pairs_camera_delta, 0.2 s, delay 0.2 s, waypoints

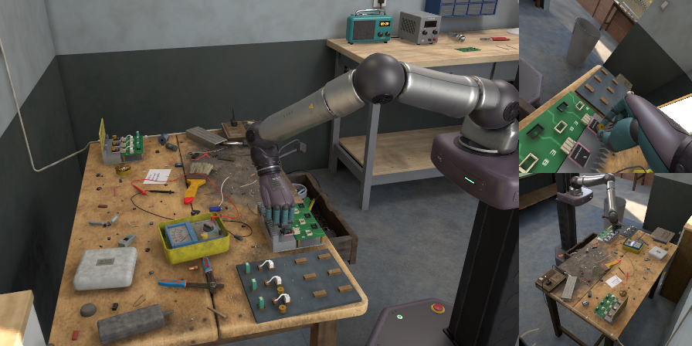R 60 135 1170, 1 89 46, 36 42 -83, 1, tips 14 36 124, 16 59 125, 7 44 73, -10 41 66, -21 40 59. Base. Camera 714, -1 -89 -46

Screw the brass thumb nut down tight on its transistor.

position x=+1 y=-1 z=+0 rotation rx=+0.2 ry=+0.1 rz=-0.1 grip=+9 thumb thumb_x=+0 thumb_y=-6 thumb_z=+0 index index_x=+1 index_y=+6 index_z=+0 middle middle_x=+0 middle_y=+0 middle_z=-1 ring ring_x=+0 ring_y=+0 ring_z=+0 little little_x=+0 little_y=+0 little_z=+0 | base forward=+1 left=+0 turn_left=+0.0
